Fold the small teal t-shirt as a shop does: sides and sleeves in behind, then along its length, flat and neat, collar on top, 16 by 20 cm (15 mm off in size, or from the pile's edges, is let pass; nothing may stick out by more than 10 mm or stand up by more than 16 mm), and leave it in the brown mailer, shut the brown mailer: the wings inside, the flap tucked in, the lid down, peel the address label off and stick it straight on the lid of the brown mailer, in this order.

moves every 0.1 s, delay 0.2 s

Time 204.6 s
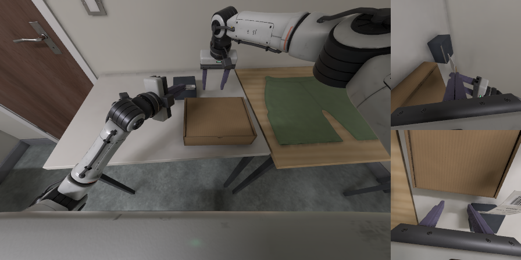C554 R520595382500598521400500499068e561523305 L489581359543531585498406535000e412600260 E500554

R503485494496500500500 L512502480502500500500
R503485492496500499500 L513503480502500500500
R503487490496500499500 L515503481502501500500
R502490488496500500500 L516504483502501500500e514509486
R502493486496500500500 L518504485502500500500
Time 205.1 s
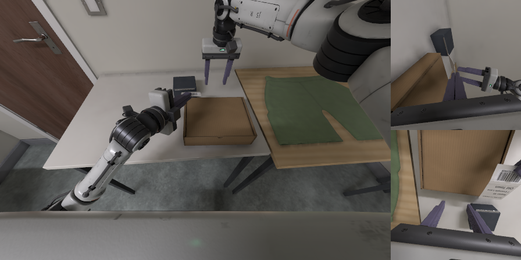C554 R522587378500599513400500499068e560520305 L495582348543528586498405532000e416604253 E500554

R502495485496500500500 L519504487502500500500
R501498485496500500500 L519505489
R501500486496500500500 L520506491502501500500
R500501487496500500500 L520506493
R500502488496501500500 L520506494502500500500
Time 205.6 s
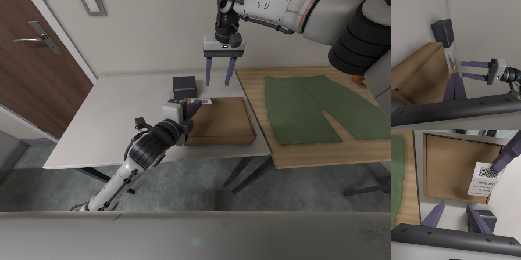C554 R523585370500600506400500499068e565517304 L507585341544525586499404528000e424608247 E500554

R499503489496500500500 L519506497502500500500
R499503490497500500500 L518507498502501501500
R500502494498500500500 L517507499502501501500
L516506499502500500500
L514505500502500499500
